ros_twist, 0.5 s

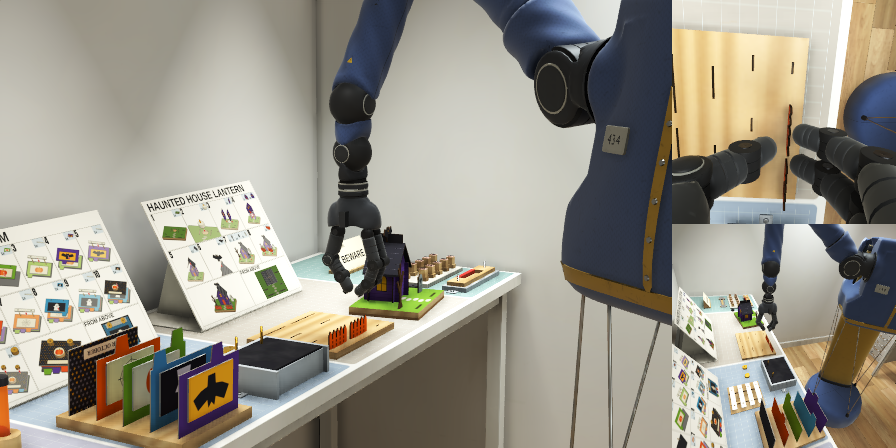R 306 -636 104, -2 1 -100, -60 80 2, 12, tips 0 -18 176, 15 17 178, -15 17 178. Base. Camera 1143 1126 551, -41 -90 -17, -91 41 0

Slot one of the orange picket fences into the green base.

twist: {linear: {x: 0.002, y: 0.016, z: -0.063}, angular: {x: 0.04, y: 0.03, z: -0.02}}
gripper: {position: 0.012}
thumb: {thumb_x: 0.000, thumb_y: 0.000, thumb_z: 0.000}
index: {index_x: 0.000, index_y: 0.000, index_z: 0.000}
middle: {middle_x: 0.000, middle_y: 0.000, middle_z: 0.000}
cmd_vel: {linear: {x: 0.000, y: 0.000}, angular: {z: -0.002}}
